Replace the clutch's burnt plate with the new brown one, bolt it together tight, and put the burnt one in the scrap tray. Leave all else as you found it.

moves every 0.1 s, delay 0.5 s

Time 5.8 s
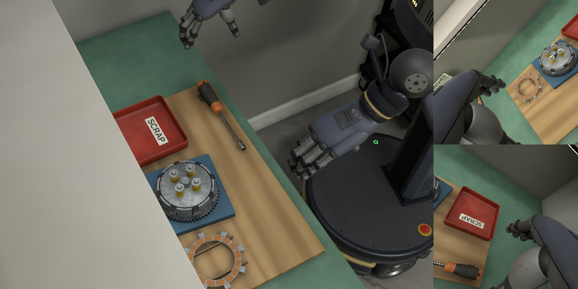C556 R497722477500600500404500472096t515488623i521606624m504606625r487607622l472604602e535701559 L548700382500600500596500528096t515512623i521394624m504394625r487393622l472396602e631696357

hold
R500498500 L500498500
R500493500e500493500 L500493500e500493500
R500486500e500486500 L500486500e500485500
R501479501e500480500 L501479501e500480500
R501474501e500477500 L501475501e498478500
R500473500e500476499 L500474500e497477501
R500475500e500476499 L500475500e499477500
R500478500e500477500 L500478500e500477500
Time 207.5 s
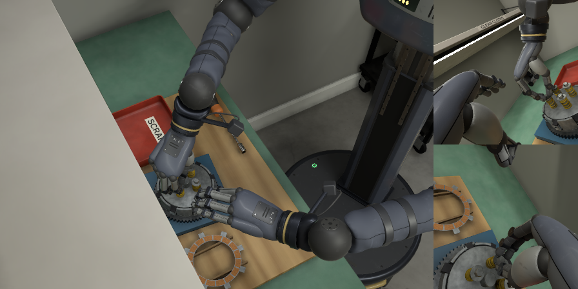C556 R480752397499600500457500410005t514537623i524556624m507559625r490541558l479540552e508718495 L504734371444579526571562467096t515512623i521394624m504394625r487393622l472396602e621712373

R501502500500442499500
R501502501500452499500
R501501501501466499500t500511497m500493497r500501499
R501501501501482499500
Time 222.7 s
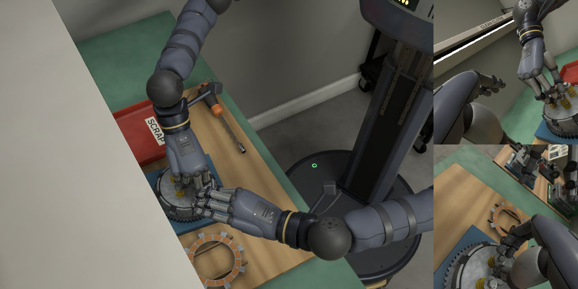C556 R489752401500600501533501405014t517532624i523561625m506562625r490541558l478540553e499709498 L504734371444579526571562467096t515512623i521394624m504394625r487393622l472396602e621711373

R501500499501561501500r500500502l501500502
R501501499501561501500r500500502
R501501500501558500500t500506500i500496500m500496500l500500501
R501502500501546500500
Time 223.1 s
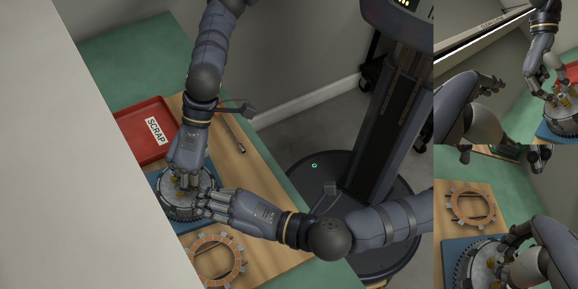C556 R489752400500600500458500409017t515531625i523562625m507563625r490540563l478539556e508718501 L504734371444579526571562467096t515512623i521394624m504394625r487393622l472396602e621712373

R501503500502528500500t500506500i500496500m500495500
R501502500502502500500t500501499m500498500
R500502500501477500500t501506498m499498499
R499502500501456500500t502511497i499497499m499496498r500500497l500501498e478499541
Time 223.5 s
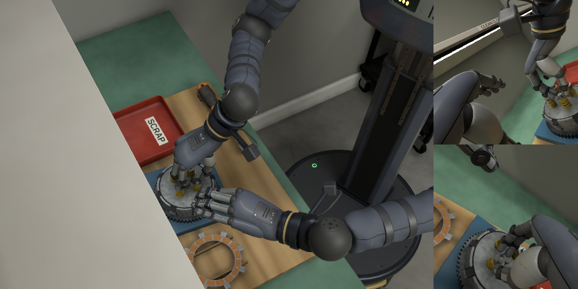C556 R489752400500600499403500474017t515531625i523563625m507563625r490540565l479539559e523727484 L504734371444579526571562467096t515512623i521394624m504394625r487393622l472396602e621712373

R500502501501444499500t502515495i499495498m500494497l501500497
R500502501500439499500r500500497l501501497
R500502500500438500500t500514495i500496499r500500497l501501498e462479547
R500502499500438500500m500493497r500500497l501500498
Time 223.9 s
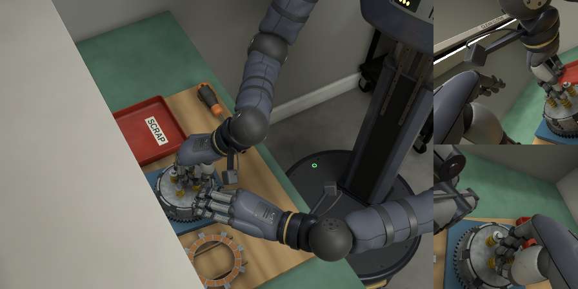C556 R489752400500600500401500515009t514535625i523558625m507559626r490540566l479539559e529728473 L504734371444578526571562467096t515512623i521394624m504394625r487393622l472396602e621712373

R500502499500440499500r500500497l500500498
R500502500500444499500
R500502500500447500500m499493497r500501497l500500498
R500502499500447500500
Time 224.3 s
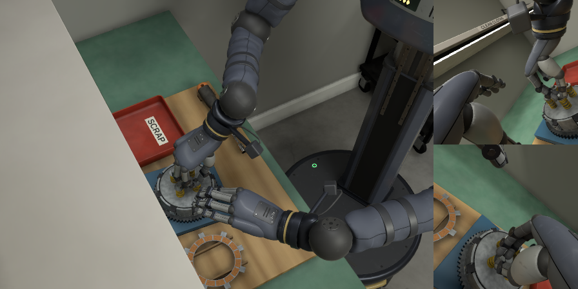C556 R489752401500600500416500445005t516537624i523556624m506559625r490540563l479539557e518726492 L504734371444578526571562467096t515512623i521394624m504394625r487393622l472396602e621711373

R500502499500447499500l500501498
R500502499500445499500t501513496r499501498
R500502499500441499500
R500502499500446499500t500507498i499498499m500496498r500501500
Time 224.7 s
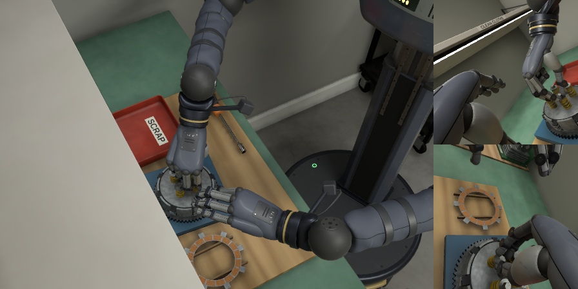C556 R489752401500600501487501401005t516538624i524556625m507559625r490540560l479540554e503713502 L504734371444579526571562467096t515512623i521394624m504394625r487393622l472396602e621711373

R501502499500458499500t499500500i500499500m500499500r501499501l500499501
R501501500t499498500i500501500m500502500
R501500500500504500500t499497500i500503500m500504500
R500499500500528500500t499496500i500505500m500505500
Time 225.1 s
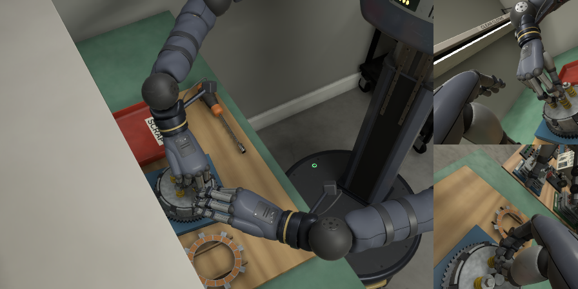C556 R489752401499600501559501420005t517538624i524556625m506559625r490541557l479541552e497706492 L504734371444579526571562467096t515512623i521394624m504394625r487393622l472396602e621711373

R500499500500547500500i500504500m500502500
R501499501499555500500
R501499501499554500500
R501499500499552500500t499499500r499500503l501500502e510514534
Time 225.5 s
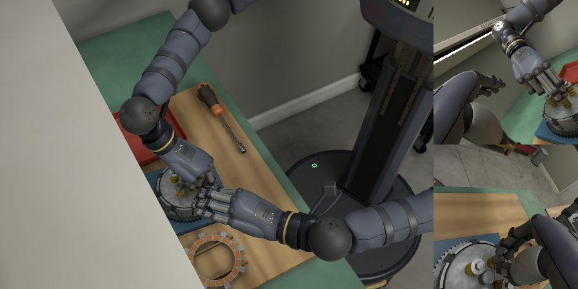C556 R489752400500600500594500465006t517537624i523556625m506559625r491541558l478540553e496700476 L504734371444579526571562467096t515512623i521394624m504394625r487393622l472396602e621711373

R501500499499551500500i500501501r499500504l500500502
R501500499500551500500t499498500r500499504l500499505
R500500499500553500500r500500502e523523500
R501500500500556500500i500501500r500500502l501500504
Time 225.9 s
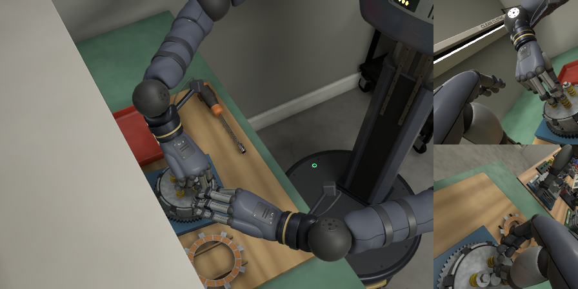C556 R489752400500600501559501419014t516533624i523561625m506563625r491540558l478540553e497706492 L504734371444579526571562467096t515512623i521394624m504394625r487393622l472396602e621711373

R501500500500559500500r500500502l501500502
R500500499500560500500r500500502
R500501499501561500500r500500502
R500501500502562500500t500501500i500499500m500499500r500500502
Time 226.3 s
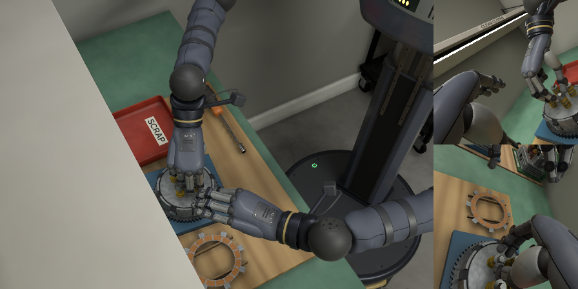C556 R489752400500600500488500401015t516532624i523562625m506563625r490540561l478539555e501712503 L504734371444579526571562467096t515512623i521394624m504394625r487393622l472396602e621712373

R501501500502554500500t500505500i500495500m500495500
R502503500502540500500e518499461
R502503500501517500500t500504500i500495500m500495500
R501501500501492500500t500502499i500499499m500499499
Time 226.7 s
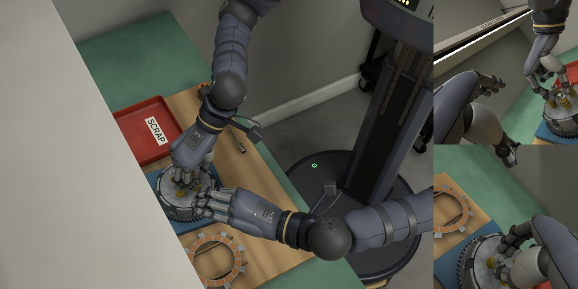C556 R489752400501600499418500442017t515531624i523563625m506563625r490540564l479539559e515723494 L504734371444579526571562467096t515512623i521394624m504394625r487393622l472396602e621711373

R500502500501468500500t501506498i500498499m500497498r500501498l500501499
R500502500501450500500t501507498r500500497l500500497e475497546
R500502500500441500500t501510497i499496499m500495498
R500501500500439499500i499497499r500500497l501500497
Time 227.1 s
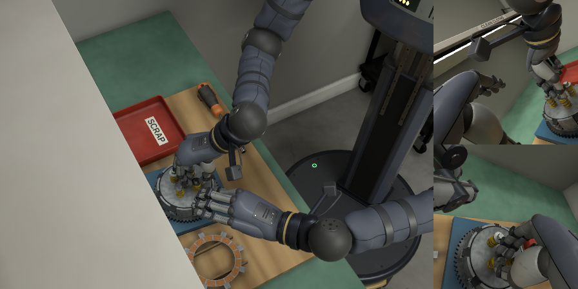C556 R489752400500600499401500514010t515534624i524559626m506559625r490540566l479539559e527727474 L504734371444579526571562467096t515512623i521394624m504394625r487393622l472396602e621711373

R500501500500439499500t500509497r500500497
R500502500500440500500t499507498m500496499l500501498
R500502500500443500500t500509497m500496498r499501498
R500502500500446499500
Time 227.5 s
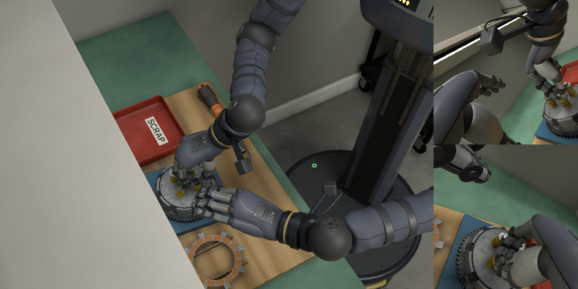C556 R489752400500600500403500478008t516535624i524557625m506558625r490540564l479539558e521726484 L504734371444578526571562467096t515512623i521394624m504394625r487393622l472396602e621711373

R500502500500448499500t500511497i500497499m500495498r500501498l500501498
R500502500500449499500
R500502500500449499500t500513496i499495499m500493498r500501498l500501498
R500502500500445499500
